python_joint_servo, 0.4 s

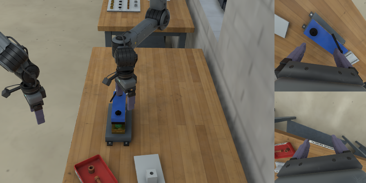R joints 51 51 -93 97 -57 -27 15, 361 -279 146, 0 0 -100, -92 -40 0, 75. L joints -3 6 -42 99 47 -93 105, 331 76 159, 0 0 -100, -94 -34 0, 94. Torso joints 731. Base. Camera 1295 -42 963, -78 14 -62, 15 99 2
right.servo_j([0.886, 0.891, -1.621, 1.696, -1.004, -0.478, 0.266])
right.gripper.move(0.075)
left.servo_j([-0.059, 0.104, -0.734, 1.722, 0.818, -1.627, 1.837])
left.gripper.move(0.094)
torso.move(0.731)
base.move(0.000, 0.000, 0.000)

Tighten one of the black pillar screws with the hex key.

right.servo_j([0.886, 0.889, -1.621, 1.696, -1.003, -0.477, 0.266])
left.servo_j([-0.086, 0.202, -0.964, 1.813, 0.974, -1.624, 2.074])
left.gripper.move(0.054)
